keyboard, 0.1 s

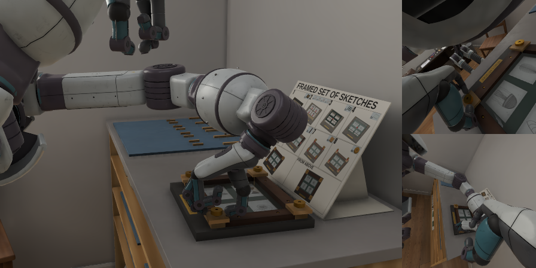R -96 44 681, 0 100 0, 38 0 93, 16, tips 24 32 133, 26 84 135, 8 55 93. L 32 385 843, -2 100 0, 100 2 -9, 19, tips 24 -30 133, 26 -84 135, 9 -54 83. Base. Camera 427, 0 24 97, 100 0 0

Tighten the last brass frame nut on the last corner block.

L> q1 x1 thumb 0 -2 0 middle 0 -1 2
